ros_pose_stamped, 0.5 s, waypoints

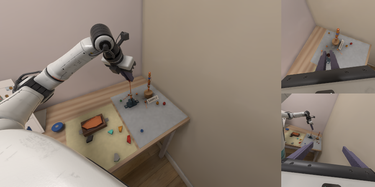R 279 -335 488, 67 66 -34, 74 -62 26, 128. L 524 303 207, 50 1 -86, 3 -100 0, 15. Base. Head 28 43. Camera 144 39 519, 65 34 -68, 46 -89 0
right_pose: {position: {x: 0.2787, y: -0.3345, z: 0.4881}, orientation: {x: -0.707, y: -0.415, z: -0.556, w: 0.140}}
right_gripper: {position: 0.1280}
left_pose: {position: {x: 0.5243, y: 0.3033, z: 0.2072}, orientation: {x: -0.965, y: -0.014, z: -0.261, w: 0.004}}
left_gripper: {position: 0.0147}
base: {forward: 0.0000, left: 0.0000, turn_left: 0.000}
head: {pan: 0.482, tilt: 0.744}

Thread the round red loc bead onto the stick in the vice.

left_pose: {position: {x: 0.5237, y: 0.3025, z: 0.1984}, orientation: {x: -0.965, y: -0.014, z: -0.261, w: 0.004}}
left_gripper: {position: 0.0110}
